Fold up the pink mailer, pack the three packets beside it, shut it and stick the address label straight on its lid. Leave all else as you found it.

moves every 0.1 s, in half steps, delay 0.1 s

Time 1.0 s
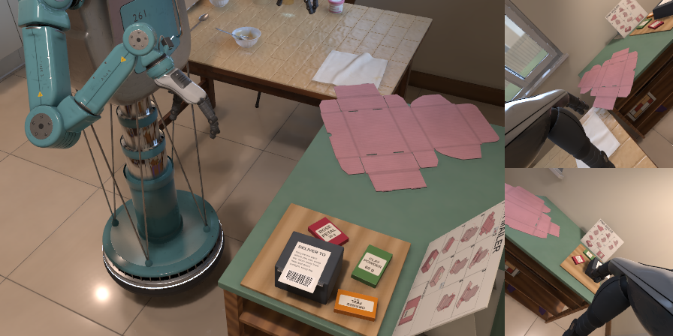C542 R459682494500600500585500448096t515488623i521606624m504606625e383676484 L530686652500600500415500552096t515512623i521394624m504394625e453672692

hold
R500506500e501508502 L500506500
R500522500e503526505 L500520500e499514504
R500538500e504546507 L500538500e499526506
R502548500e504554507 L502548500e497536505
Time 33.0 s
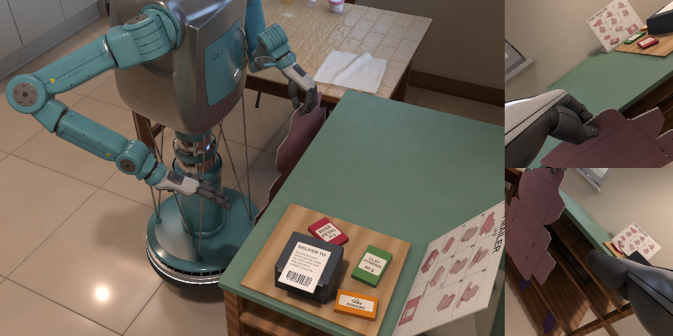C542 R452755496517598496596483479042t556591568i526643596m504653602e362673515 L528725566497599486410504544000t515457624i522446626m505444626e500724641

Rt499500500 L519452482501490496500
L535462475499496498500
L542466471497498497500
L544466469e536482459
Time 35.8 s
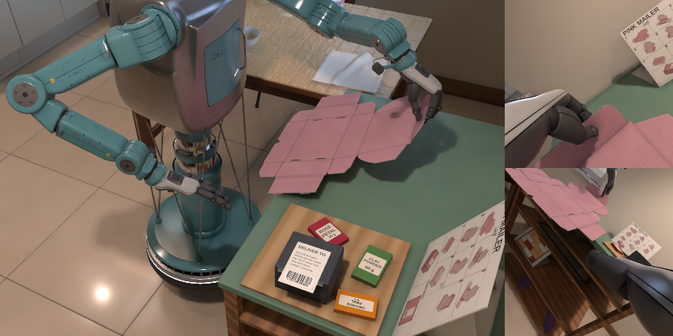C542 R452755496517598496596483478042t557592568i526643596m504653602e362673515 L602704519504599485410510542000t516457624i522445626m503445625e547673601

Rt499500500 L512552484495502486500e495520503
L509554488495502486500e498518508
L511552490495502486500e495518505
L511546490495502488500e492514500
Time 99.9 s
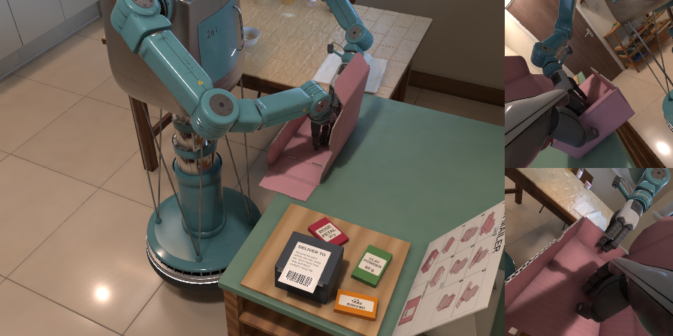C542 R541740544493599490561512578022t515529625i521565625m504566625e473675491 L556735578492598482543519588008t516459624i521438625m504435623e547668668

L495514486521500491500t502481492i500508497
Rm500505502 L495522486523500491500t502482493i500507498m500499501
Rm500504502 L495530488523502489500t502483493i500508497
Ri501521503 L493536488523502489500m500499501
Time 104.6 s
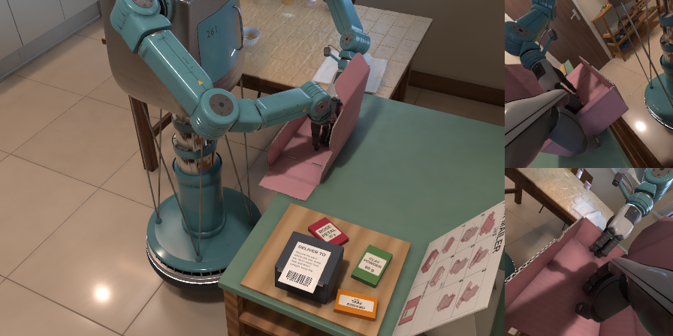C542 R541740544493599491561512578022t515528625i521566625m504566625e473675492 L555739578500600500544499590024t515472624i522433626m504433626e551665661

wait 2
L504502501
Ri500518503
hold
Rm499500500
L502502499
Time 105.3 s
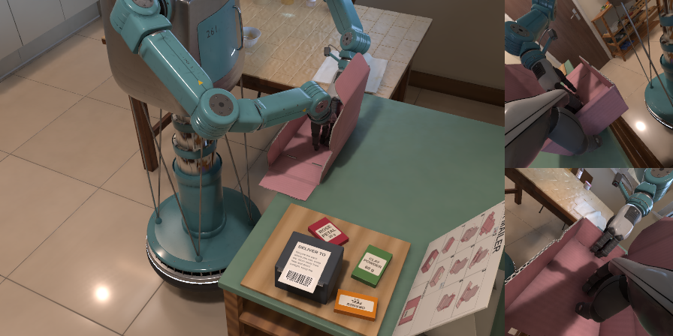C542 R541740544493599491561512578022t515528625i521565626m504565625e473675492 L555739578501600500544499590024t515472624i522433626m504433626e551665662

Ri501518502
Lt500495500i500507500m501506500
L502502500
Lt500495500i500507500m500506500
Lt500496500i499502499m500501499
Lt500496500
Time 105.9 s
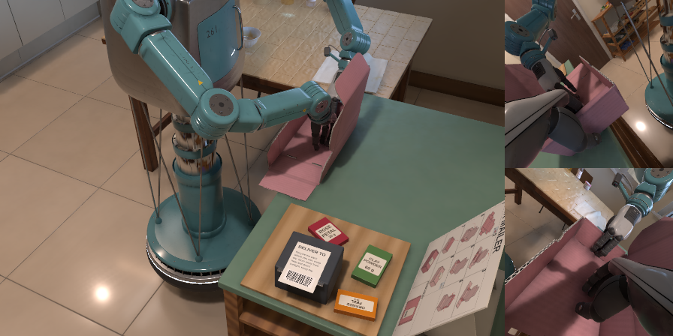C542 R541740544493599491561512578022t515528625i521566626m504565625e473675492 L555739578500600500544500590015t515468624i522438626m504437626e551665661

Lt500496500
Lt500495500
Lt500495500
Lt500499500
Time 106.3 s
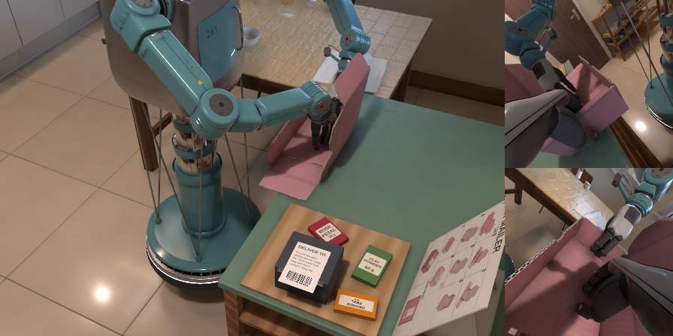C542 R541740544493599491561512578022t515528625i521565626m504565625e473675492 L555740578500600500544499590012t515463625i521437626m504436625e550665661

Lt501490496i500509497m500504498
Lt502480491i499516494m500508497
Lt503472487i499521492m500511496
hold
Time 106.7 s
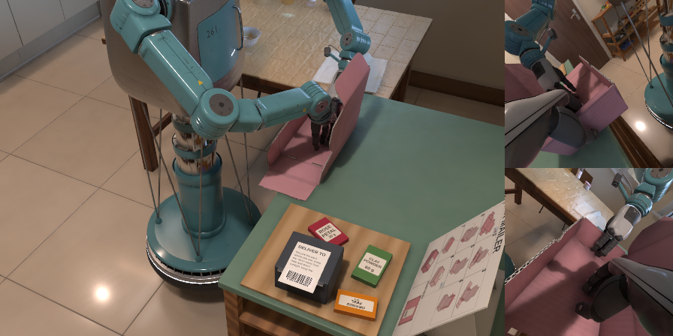C542 R541740544493599491561512578022t515528625i521565625m504565625e473675492 L555740578501600501544499590005t515460623i521441625m504439624e550665662

L502498499
hold
L502496499
hold
L502494499
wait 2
L502498499502500500500t503477489i500516494m501507497
L500500498504500499500t503480490i500514494m501506497
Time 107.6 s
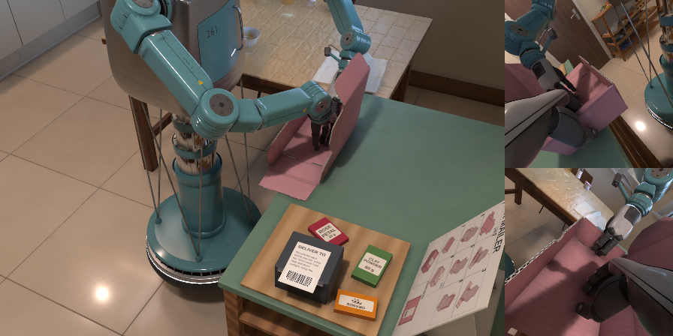C542 R541740544493599491561512578022t515528625i521565625m504565625e473675492 L555740578500600501544499590004t515460623i521441625m504440624e550665662

L500504498505500497500t502482492i499512495m501505497
L500506498505500497500t501483493m500505498
L500508500507500497500t501484493i499510496m500504498
L500512498507500497500t501485494i500509497m500503499
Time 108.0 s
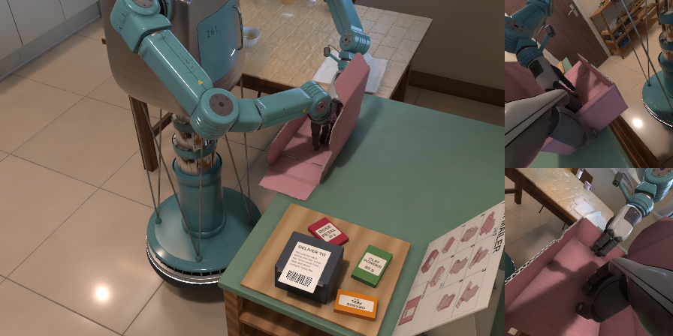C542 R541740544493599491561512578022t515528625i521566626m504565625e473675492 L555740578502600504544495590004t515460623i520442624m505440624e551665660

hold
Li499508497
Lt501485494
hold
Lt502483493i500509497
L502512500507502497500t502481493i500510497m500504499
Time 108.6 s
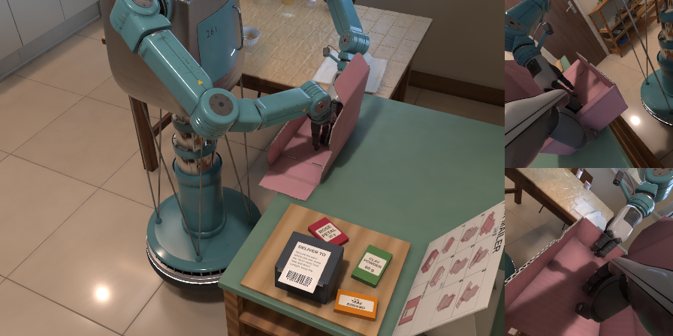C542 R541740544493599491561512578022t515528625i521565625m504565625e473675492 L555740578503600506544493589005t515461623i520442624m505441624e551664659

L502514500512500495500t502480492
L500514500514500495500
Ri501517502 L500516500514500495500i499510496
L500518500516500493500
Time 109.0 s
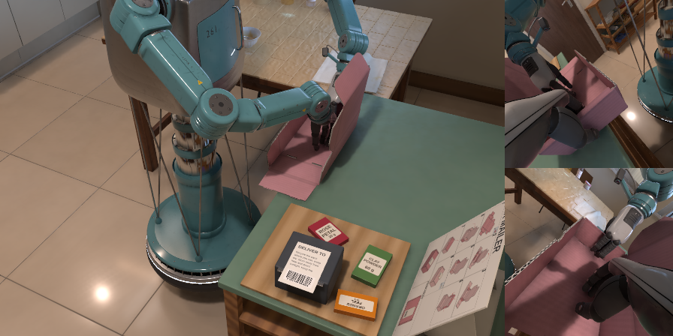C542 R541740544493599491561512578022t515528625i521566626m504565625e473675492 L555740578506599512544487589004t516461624i521443625m505441624e552663657

L502518500514500493500
L501518502509500496500
hold
hold
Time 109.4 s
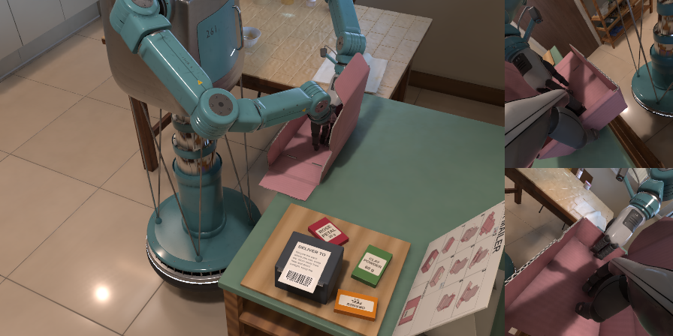C542 R541740544493599491561512578022t515528625i521566625m504565625e473675492 L555740578510598519543478588004t516462624i521443624m505442623e553662654

L503516505500500502500t501482493i500507498m500502499
L503516505497500503500t501486495i500504499m500501500
L503514505495500505500t501488496i500503499m499500500
L503514505495500505500t500490497i500502500m500499500
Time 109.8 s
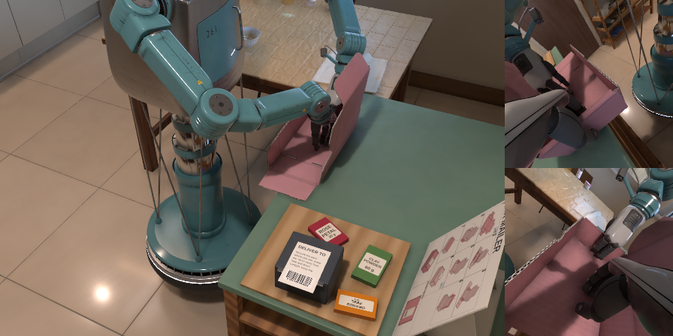C542 R541740544493599491561512578022t515528625i521566625m504565625e473675492 L555740578510598518543480588005t516462624i521443624m505442623e553663654

L503514505495500505500t500491497i500501500
L503512503495500503500t500493498
hold
L501510502t500494498i500501500
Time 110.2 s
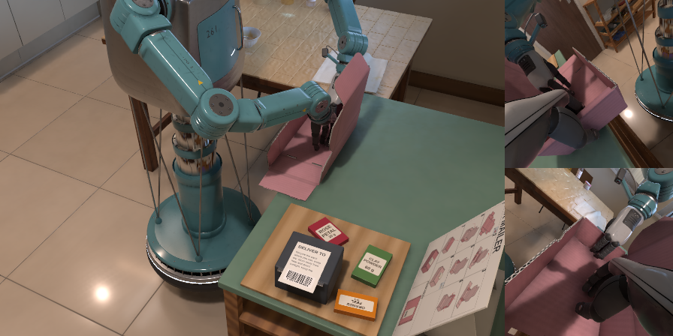C542 R541740544493599491561512578022t515528625i521565625m504565625e473675492 L555741578507599513544485589006t515462624i521442625m504440624e552664656

hold
Lt500494498
Ri501516502 L502502499500500500500
hold
hold
hold
Ri501517502 L502502499
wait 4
Rm501500500 Lt500497499i500501500
Lt500501500i500499500
Lm500499500
L502502500t500501500i500498500m500498500
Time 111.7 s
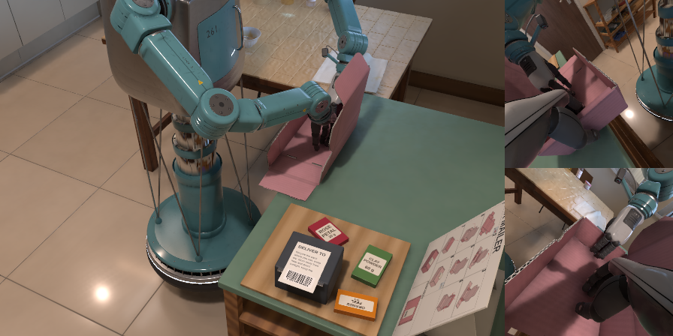C542 R541740544493599491561512578022t515528625i521566625m504565625e473675492 L555740578507599513544486589008t516463624i521441625m505440624e552663656

Lt500502500i500497500m500497500
Ri500516503m499500500 L502502500t500503500i500496500m500496500
Lt500507500i500495500m500495501
Lt500507500
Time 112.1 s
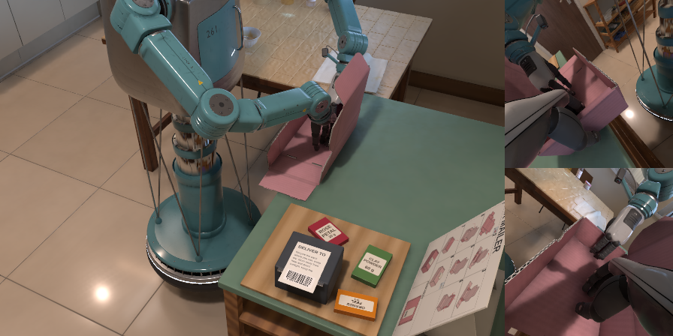C542 R541740544493599491561512578022t515528625i521565625m504565625e473675492 L555740578507599513544486589014t516466624i521438625m505436624e552663657

Li500496500m500499501
Li500496501m500500501
L501498502495500503500
Ri501517502 L501492504490500508500
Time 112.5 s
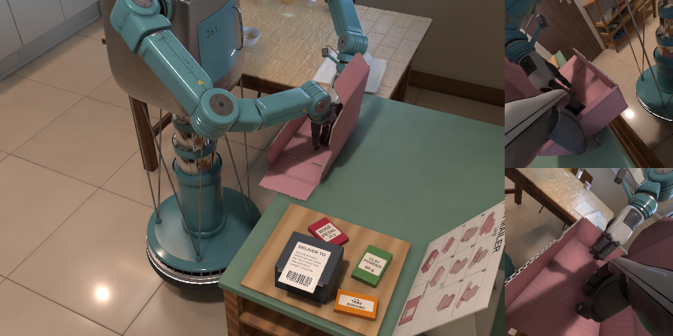C542 R541740544493599491561512578022t515528625i521565626m504565625e473675492 L555740578507599512544486589023t515472624i521434625m504434625e552663657

L501472506488500507500i499500500
L499448504493500504500i500501499
L500434502495500503500
L500432502495500503500i500501500
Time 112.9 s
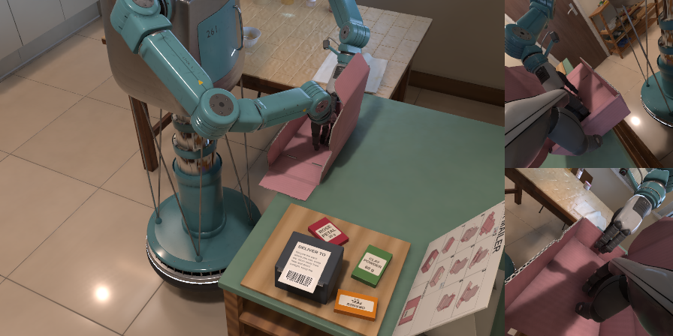C542 R541740544493599491561512578022t515528625i521565626m504565625e473675492 L555730579503600505544494590024t515472624i521433625m504434625e552660663

L504446509
L512468519
L514492520
L508510508
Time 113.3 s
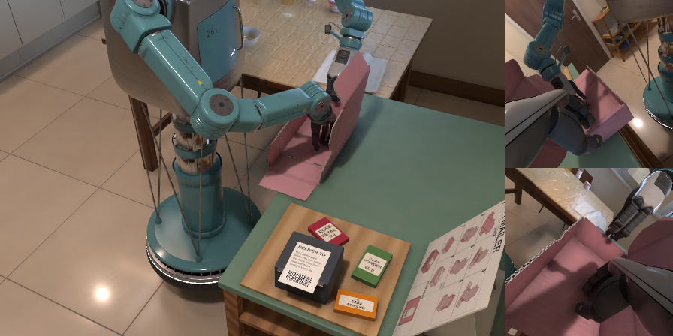C542 R541740544493599491561512578022t515528625i521565626m504565625e473675492 L556722581502600504544496590024t515472624i521434626m504434625e552657666

L504518501
L502520499
L502518500
Lm499498501
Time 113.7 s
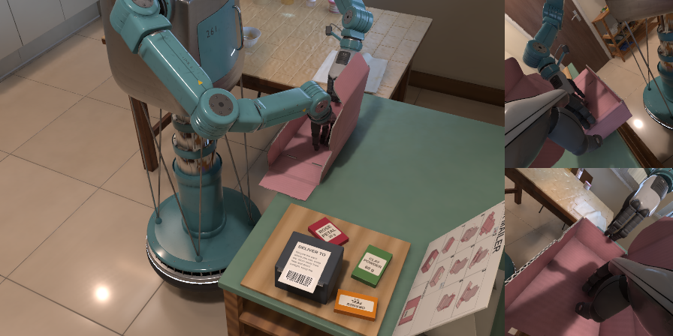C542 R541740544493599491561512578022t515528625i521566626m504565625e473675492 L556724581502600503544497590022t515472624i521435625m505436624e552658667

Lm499497501
Li501497501m499496502
Lm500497502
L504502507493498504500t500499501i500498501
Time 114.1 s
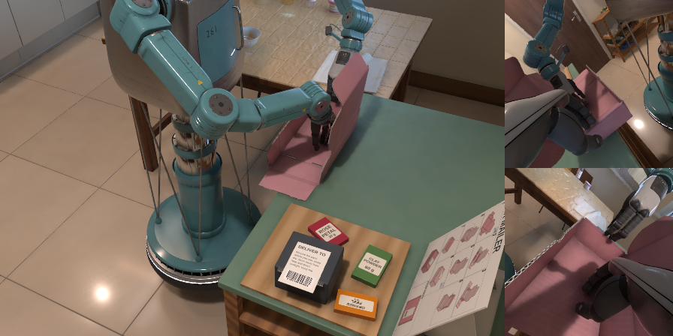C542 R541740544493599491561512578022t515528625i521566626m504565625e473675492 L556724581502600502544497590021t515472624i521436625m504436624e552658667

L505482512481494512500t500499500i500498501e487496536
L512472517472494514500
L523476524468494513500i500501500m500500499
L528488531470494513500m500501499
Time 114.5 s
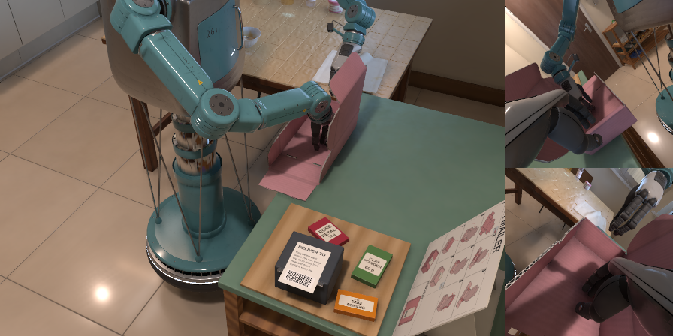C542 R541740544493599491561512578022t515528625i521565625m504565625e473675492 L557720584494599487541514590023t516471624i521434626m504433626e549658673

L529492532470494513500
L529494532470494513500
L529494532470494513500
L537496525468494513500
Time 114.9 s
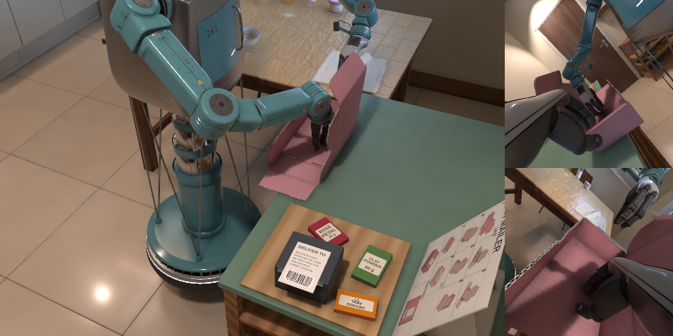C542 R541740544493599491561512578022t515528625i521565625m504565625e473675492 L563717590486593465534538586022t516471624i521435626m504434625e544661681

L550500516468496513500
L562504507469496511500
L574508501469494511500e502554441
L576510483477494509500e510556416
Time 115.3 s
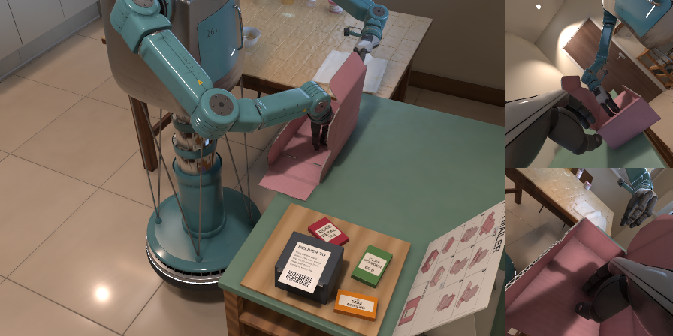C542 R541740544493599491561512578022t515528625i521565625m504565625e473675492 L574716592480580443527560575022t516471624i521435626m504434625e542668679

L572512457489498504500e523534393
L542508446498500501500e522512415
L497506450
L470504470
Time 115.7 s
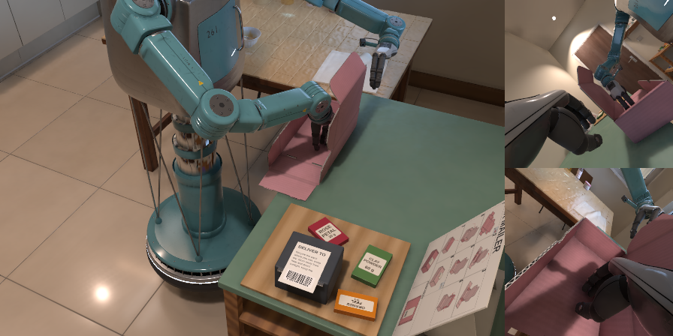C542 R541740544493599491561512578022t515528625i521565625m504565625e473675492 L585718584478574436523567570022t516471624i521435626m504434625e545676660

L461504491
L458502502
L455502510
L451500507502498499500
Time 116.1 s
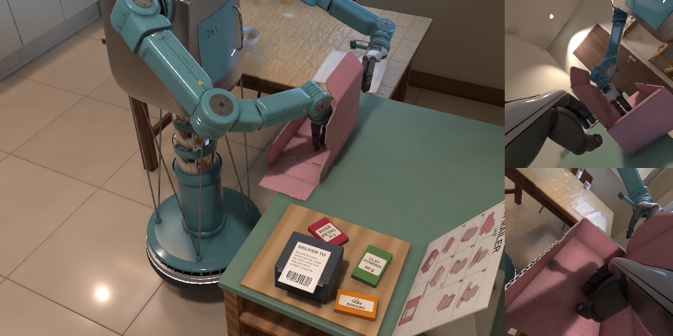C542 R541740544493599491561512578022t515528625i521565625m504565625e473675492 L576718582479575437524567571022t516471624i521435626m504434625e541678666

L448498496507496497500
L448494484511492496500
L451490472517486496500i501498500e495474540
L460486462521482497500e510462527
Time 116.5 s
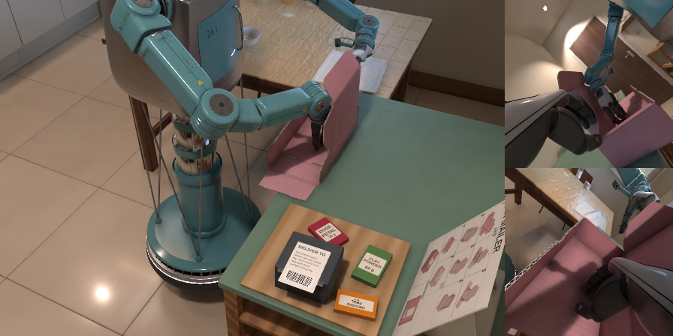C542 R541740544493599491561512578022t515528625i521565625m504565625e473675492 L565717581484579441521561576021t516471624i521437625m504434625e537677677

L470484452524480495500
L484484447526480496500
Ri501517502 L499482442526480496500m500496502
L513482444521480497500i500501500m500495502
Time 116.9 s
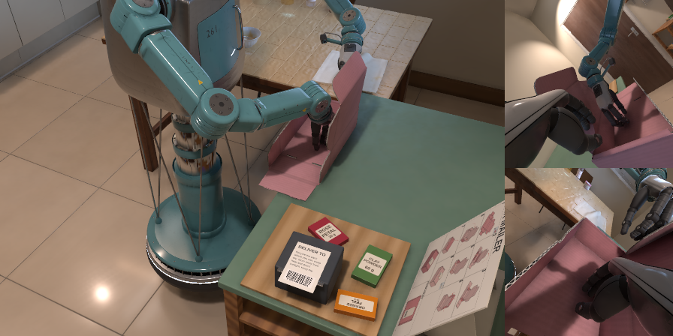C542 R541740544493599491561512578022t515528625i521565625m504565625e473675492 L560714570496590457509543590021t516471624i522434625m504437624e544665677

L521484447519482498500
L519490461515488499500m500496501
Lm500496501
L499506512496502501500
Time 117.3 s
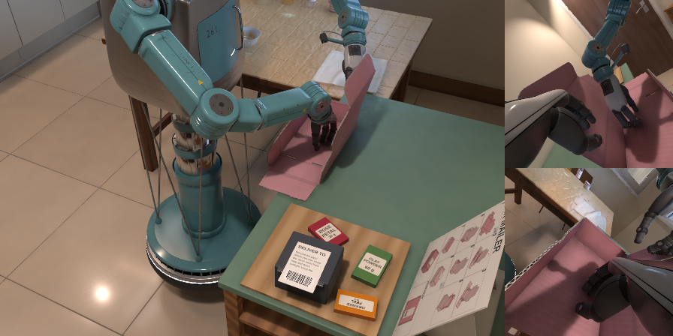C542 R541740544493599491561512578022t515528625i521566625m504565625e473675492 L563712563500594466501534594021t516471624i522435625m504435626e550660670

L487512536485512503500
L488518551481518504500m500499500
Ri501516502 L495518554477520503500
L498516553477516503500m500501499
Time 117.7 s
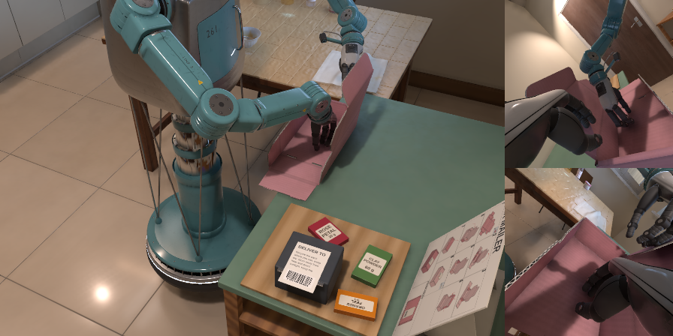C542 R541740544493599491561512578022t515528625i521566625m504565625e473675492 L561714570495590457509544589023t516471624i522435625m504432626e546663676

L498512553483510502500
Ri500516502 L488502553496500501500m499501499
L473492553511486498500m500501500
L472490539513482499500m500501500
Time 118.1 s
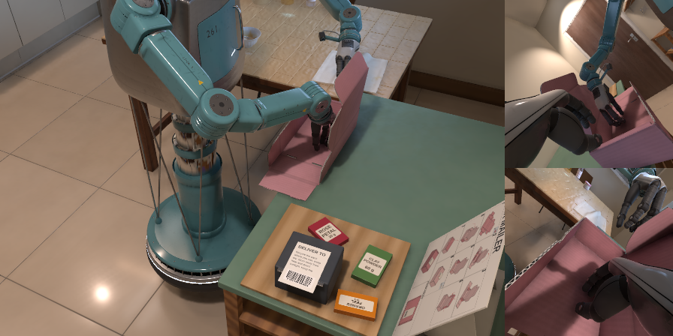C542 R541741544493599491561512578022t515528625i521565625m504565625e473675492 L558715581493586450512551585022t516471624i522435625m504433625e537668685

R495522497 L488494518m500501500e499466522
L499500504502498500500e503488503
Ri501515503
hold
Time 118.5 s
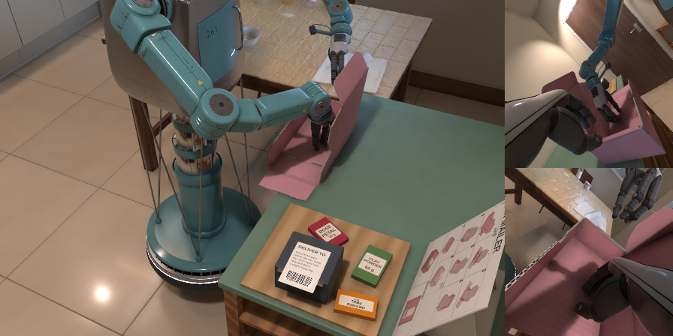C542 R541741544493599491561512578022t515528625i521566625m504565625e473675492 L555713585497588453507547588022t516471624i522435625m504434625e536661691

Rt500499500i501516503m501501500
R494512499498502501500t500493500i501523501m500507500 L497502497504498501500
R492494500502504499500t500489500i501529500m500511500 L484502496508494500500
R493476504505504495500i501530499 L476500496510490500500
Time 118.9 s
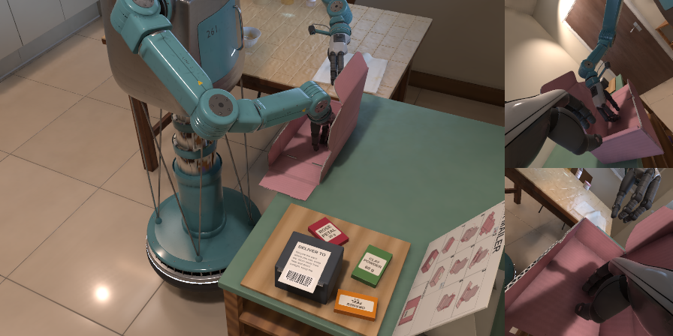C542 R541740544493599491562511578030t515525625i521571626m504569625e472675491 L555714585497589455506545589022t516471624i522435625m504434625e536660691

R495462505508504494500i500516498 L472500497510490500500
R495456503508506494500i499491500 L470498497510490500500
R489466487508506492500i499483500 L467500492512490501500
R479476468508506492500i499484500 L471502485514488501500e507510487
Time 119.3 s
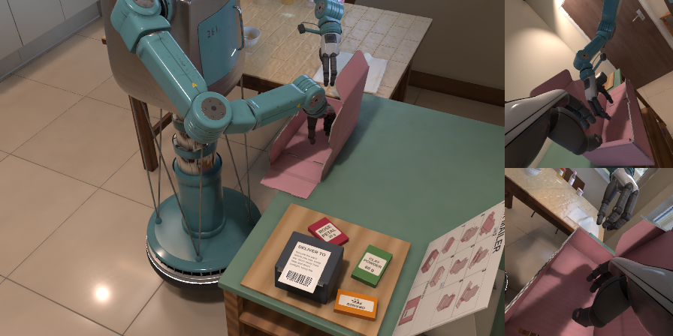C542 R539732544499600498566503575048t515517624i521585626m504576625e467674486 L548714584501593463498537593022t516471624i522435625m504434625e539654691

R471484456510506492500 L472506479516488502500
R469484449511508490500i500497500 L476506472516484502500
R459480437513510489500 L477512458522482503500
R454476425515512487500 L480516444526480502500
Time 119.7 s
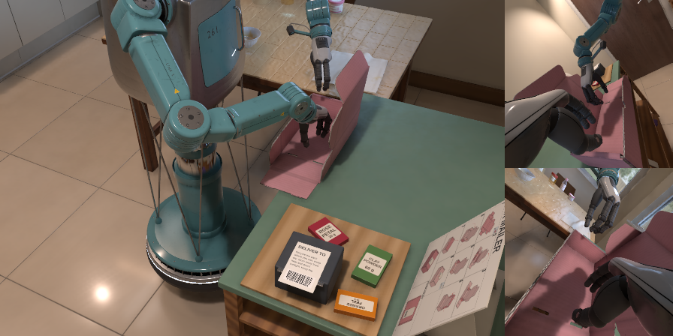C542 R534728535505600504569493572044t515517625i521577625m504576625e457674479 L543715580502596474489526596022t516471624i522435625m504434625e540659688

R451476419516512485500 L484524437528480503500
R455482420516512485500e407468466 L496536439530482505500
R472500419514512485500 L518552441534488506500
R487514417512514484500 L534566444533492508500
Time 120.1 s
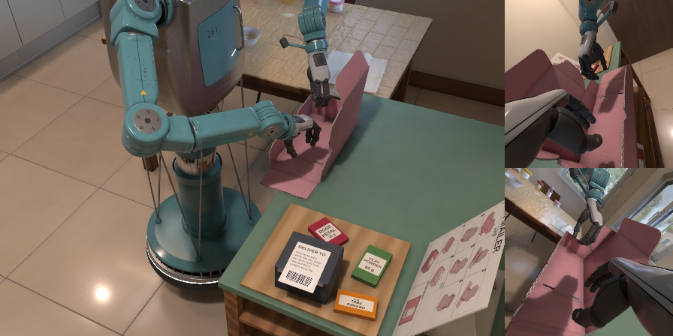C542 R525723518517597515574478564044t515517625i521577625m504576625e437668470 L541722568501600495476505597022t516471624i522435625m504434625e545671669

R491522416512514484500 L534570451527494506500
R495522417512514484500 L527566465519496505500
R503522425510512486500 L512562484
R523524440507508489500 L503554497
